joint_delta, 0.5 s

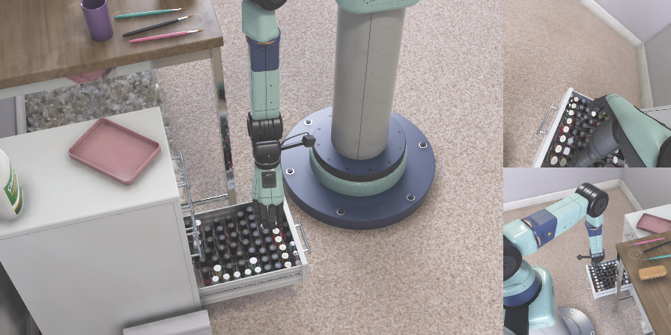R joints 55 96 4 79 -54 -15 7, 332 -314 333, -27 4 -96, 95 -13 -27, 96, tips 15 -12 123, 21 106 124, 4 106 125, -13 107 122, -28 104 102. Camera 1431 -485 1820, -63 7 -77, 16 99 -5

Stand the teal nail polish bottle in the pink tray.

R476503483496572503513500
